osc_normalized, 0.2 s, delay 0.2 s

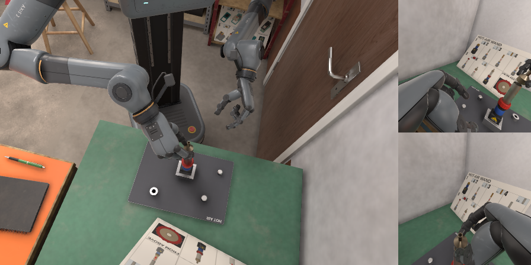R 515 -78 226, 13 53 -84, 99 -11 8, 11, tips 16 28 123, 25 64 124, 6 45 64, -14 43 56. L 433 81 167, 24 -75 -61, -95 -30 0, 28, tips 17 -16 123, 26 -76 125, 6 -44 74, -13 -40 66. Camera 744 -187 864, -37 22 -90, 33 94 10

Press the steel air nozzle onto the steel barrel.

[0.000, 0.000, 0.000, 0.000, 0.000, 0.000, 1.00, 0.000, 0.000, 0.000, 0.000, 0.000, 0.000, 0.000, 0.000, 0.000, 0.000, 0.000, 0.000, 0.000, 0.000, 0.000, 0.000, 0.000, 0.000, 0.42, 0.000, 0.000, 0.000, 0.000, 0.000, 0.000, 0.000, 0.000, 0.000, 0.000, 0.000, 0.000]
